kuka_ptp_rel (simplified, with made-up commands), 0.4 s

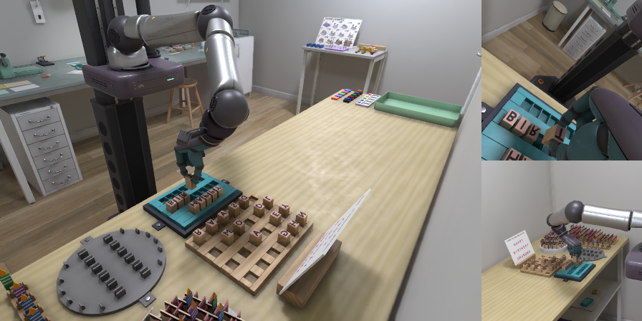R joints -13 82 -61 60 42 98 140, 537 -154 90, 0 -1 -100, -100 -5 0, 6, tips 15 32 124, 16 61 125, 7 45 63, -10 43 56, -22 41 51. Torso joints 751. Camera 1024 -537 503, -55 66 -51, 76 65 2

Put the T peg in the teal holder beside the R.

PTP_REL {A1 0.00, A2 -0.04, A3 0.21, A4 0.33, A5 0.20, A6 -0.24, A7 0.04}
GRIP(0.0)
